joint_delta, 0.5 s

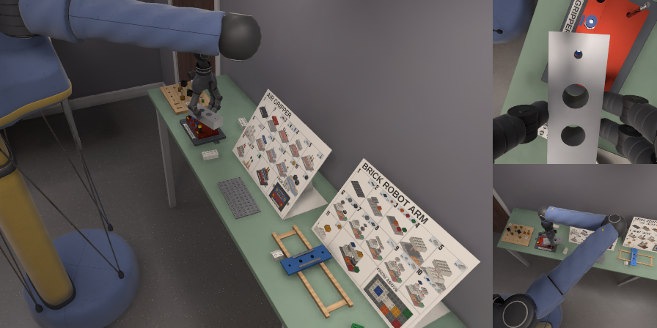R joints 87 54 -107 120 -75 -11 152, 608 -303 146, 0 -1 -100, 100 5 0, 45, tips 0 -35 176, 15 33 178, -15 33 178. Torso joints 912. Base. Camera -207 -1364 1004, 54 54 -65, 73 -69 4

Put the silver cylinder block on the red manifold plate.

R469419541430487501710486t500533487i500474492m500473492 T499 B500500500
